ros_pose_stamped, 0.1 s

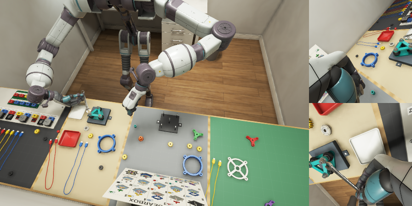R 566 -190 97, -57 82 -9, 3 -9 -100, 0, tips 21 47 153, 29 68 154, 5 65 153. L 653 206 173, 0 0 -100, -89 47 0, 0, tips 30 -54 100, 26 -60 154, 8 -54 93. Base. Camera 1069 439 984, -51 -13 -85, -18 98 -4
right_pose: {position: {x: 0.5663, y: -0.1899, z: 0.0968}, orientation: {x: -0.708, y: -0.211, z: 0.212, w: 0.640}}
right_gripper: {position: 0.0000}
right_thumb: {thumb_x: 0.0206, thumb_y: 0.0475, thumb_z: 0.1533}
right_index: {index_x: 0.0291, index_y: 0.0679, index_z: 0.1544}
right_middle: {middle_x: 0.0054, middle_y: 0.0653, middle_z: 0.1533}
left_pose: {position: {x: 0.6531, y: 0.2056, z: 0.1727}, orientation: {x: 0.517, y: -0.856, z: -0.002, w: 0.000}}
left_gripper: {position: 0.0000}
left_thumb: {thumb_x: 0.0297, thumb_y: -0.0543, thumb_z: 0.0999}
left_index: {index_x: 0.0258, index_y: -0.0597, index_z: 0.1536}
left_middle: {middle_x: 0.0083, middle_y: -0.0544, middle_z: 0.0931}
base: {forward: 0.0000, left: 0.0000, turn_left: 0.000}

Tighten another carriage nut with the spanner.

right_pose: {position: {x: 0.5708, y: -0.1863, z: 0.0979}, orientation: {x: -0.708, y: -0.207, z: 0.204, w: 0.644}}
right_thumb: {thumb_x: 0.0222, thumb_y: 0.0625, thumb_z: 0.1483}
right_index: {index_x: 0.0290, index_y: 0.0573, index_z: 0.1505}
right_middle: {middle_x: 0.0063, middle_y: 0.0605, middle_z: 0.1515}
left_pose: {position: {x: 0.6530, y: 0.2055, z: 0.1728}, orientation: {x: 0.517, y: -0.856, z: -0.002, w: 0.000}}
left_thumb: {thumb_x: 0.0301, thumb_y: -0.0551, thumb_z: 0.0996}
left_index: {index_x: 0.0258, index_y: -0.0595, index_z: 0.1539}
left_middle: {middle_x: 0.0082, middle_y: -0.0545, middle_z: 0.0931}
base: {forward: -0.0001, left: 0.0000, turn_left: 0.000}
